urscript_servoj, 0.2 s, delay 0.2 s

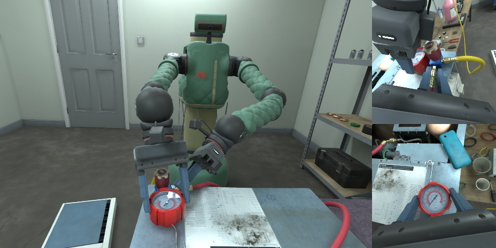R joints 76 10 -36 33 -136 70 -9, 1204 -204 37, 49 18 -85, 34 -94 -1, 75. L joints 77 6 -75 49 -94 33 -59, 1128 -176 24, 55 -66 -51, -79 -22 -57, 15. Torso joints 460. Camera 1543 -184 336, -94 3 -34, 2 100 4
servoj([1.3273, 0.1666, -0.6342, 0.5810, -2.3796, 1.2296, -0.1594]) # right
rq_move(82) # right
servoj([1.3495, 0.1044, -1.3084, 0.8510, -1.6351, 0.5723, -1.0305]) # left
rq_move(219) # left
set_torso([0.460])

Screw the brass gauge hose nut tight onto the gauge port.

servoj([1.3275, 0.1667, -0.6372, 0.5836, -2.3827, 1.2295, -0.1555]) # right
rq_move(104) # right
servoj([1.3737, 0.0104, -1.1962, 0.6206, -1.4077, 0.8409, -1.0760]) # left
rq_move(187) # left
